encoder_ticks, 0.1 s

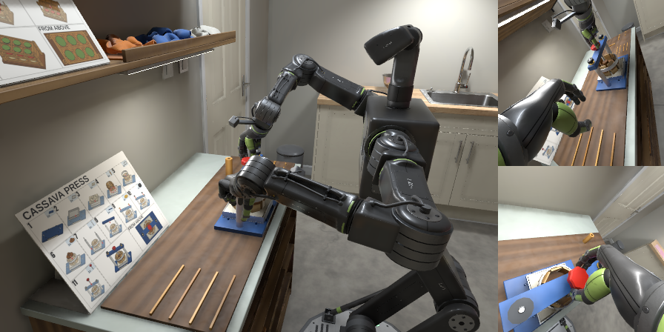R joints 116 3 -110 94 89 -97 136, 466 -8 224, 1 1 -100, 63 -78 0, 45, tips 14 14 124, 24 73 125, 6 74 125, -10 43 56, -22 41 51. L joints 99 95 -92 114 126 -56 -45, 390 333 239, 15 -21 -97, -56 79 -26, 41, tips 15 -19 124, 24 -74 126, 6 -75 126, -10 -40 66, -22 -39 60. Torso joints 432. Base. Camera 164 1076 699, 24 -88 -40, -96 -27 0
3367,2082,799,3118,3062,939,3599,45,14,14,124,24,73,125,6,74,125,-10,43,56,-22,41,51,3172,3132,1001,3344,3481,1415,1535,41,15,-19,124,24,-74,126,6,-75,126,-10,-40,66,-22,-39,60,432,0,0,2048

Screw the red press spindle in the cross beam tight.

3370,2108,802,3162,3019,977,3536,57,16,9,124,24,82,125,6,82,125,-10,41,60,-22,41,54,3173,3133,1001,3344,3482,1415,1534,40,15,-19,124,24,-74,126,6,-75,126,-10,-40,66,-21,-39,60,432,0,0,2048
